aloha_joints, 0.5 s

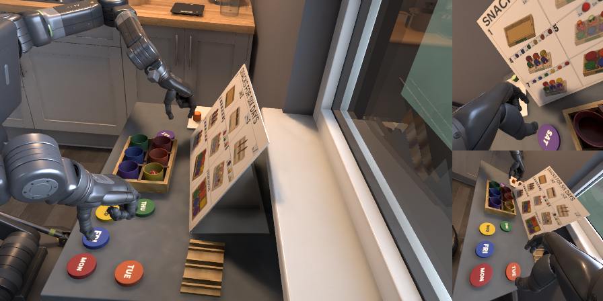R joints 128 85 -112 110 112 -62 -29, 442 -346 142, 0 0 -100, 64 77 1, 62, tips 15 8 124, 24 85 126, 6 85 126, -10 40 66, -21 39 59. L joints 110 43 -104 113 56 -76 88, 544 171 88, 1 0 -100, -98 -21 -1, 28, tips 15 -17 124, 15 -77 126, 7 -44 74, -10 -40 66, -21 -40 60. Torso joints 180. Base. Camera 597 -821 641, 8 82 -56, 100 -5 8
[1.917, 0.758, -1.820, 1.969, 0.980, -1.332, 1.535, 0.29, 0.015, -0.017, 0.124, 0.015, -0.077, 0.126, 0.007, -0.044, 0.074, -0.010, -0.040, 0.066, -0.021, -0.040, 0.060, 2.241, 1.476, -1.958, 1.927, 1.947, -1.075, -0.497, 0.65, 0.015, 0.008, 0.124, 0.024, 0.085, 0.126, 0.006, 0.085, 0.126, -0.010, 0.040, 0.066, -0.021, 0.039, 0.059, 0.180, 0.000, 0.000, 0.000]

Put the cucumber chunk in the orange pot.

[1.886, 0.846, -1.832, 1.590, 1.186, -0.941, 0.860, 0.29, 0.015, -0.017, 0.124, 0.015, -0.077, 0.126, 0.007, -0.044, 0.074, -0.010, -0.040, 0.066, -0.021, -0.040, 0.060, 2.244, 1.476, -1.955, 1.927, 1.948, -1.079, -0.497, 0.65, 0.015, 0.007, 0.124, 0.024, 0.085, 0.126, 0.006, 0.085, 0.126, -0.010, 0.040, 0.066, -0.022, 0.039, 0.059, 0.179, 0.000, 0.000, 0.000]
